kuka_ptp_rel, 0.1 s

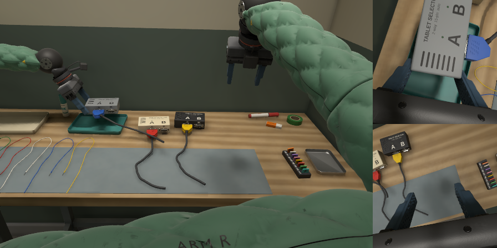R joints 92 50 -78 96 -94 81 17, 890 -262 1140, 33 20 -92, 50 -87 0, 65. L joints 84 65 -93 110 -92 53 -6, 778 311 927, 31 -39 -87, -77 -64 1, 70. Torso joints 654. Camera 218 -527 1399, 72 48 -50, 57 -82 3

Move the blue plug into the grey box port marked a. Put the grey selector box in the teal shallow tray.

R: PTP_REL {A1 -0.05, A2 0.01, A3 -0.02, A4 0.01, A5 -0.03, A6 -0.05, A7 0.00}
L: PTP_REL {A1 -0.58, A2 -0.03, A3 -0.65, A4 -0.26, A5 -0.60, A6 -1.07, A7 -0.19}
L: GRIP(59.6)
